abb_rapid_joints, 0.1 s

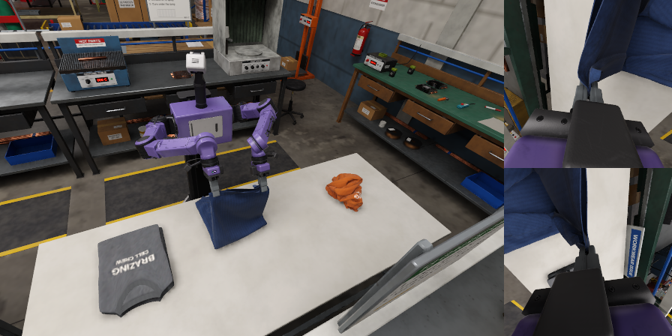R joints 103 23 104 68 -67 -113 -10, 664 -124 1155, 45 0 -89, 89 0 45, 4. L joints 124 13 60 61 88 81 109, 686 92 1121, 45 0 -89, -89 0 -45, 8. Torso joints 728. Base. Camera 1308 -318 1909, -65 36 -67, 42 90 7
T_ROB_R: MoveAbsJ [103.3,22.9,103.7,68.0,-67.1,-113.4,-9.5], vmax, fine, tool0;
T_ROB_R: g_MoveTo 4.4;
T_ROB_L: MoveAbsJ [124.0,12.8,59.6,61.3,87.7,81.4,109.3], vmax, fine, tool0;
T_ROB_L: g_MoveTo 7.6;
Set_torso [728.3];
Set_base [0.0,0.0,0.0];

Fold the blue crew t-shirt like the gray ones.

T_ROB_R: MoveAbsJ [103.6,20.8,103.6,63.7,-69.8,-111.2,-12.9], vmax, fine, tool0;
T_ROB_R: g_MoveTo 0.0;
T_ROB_L: MoveAbsJ [122.3,10.6,59.7,55.9,87.8,81.4,106.7], vmax, fine, tool0;
T_ROB_L: g_MoveTo 7.3;
Set_base [-0.2,0.0,0.0];
